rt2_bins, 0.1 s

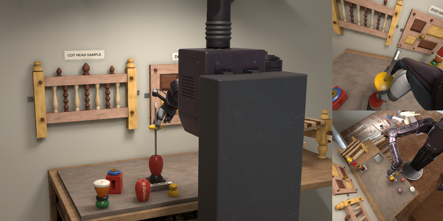R 594 -64 261, 15 38 -91, 92 -38 0, 46, tips 13 9 104, 20 68 106, 5 68 105, -9 35 47, -18 35 43. Base. Camera -898 576 631, 89 -41 -19, -42 -91 0

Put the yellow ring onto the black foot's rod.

0 128 128 112 128 128 128 154 128 128 128 128 128 128 128 128 128 128 128 128 128 128 128 128 128 128
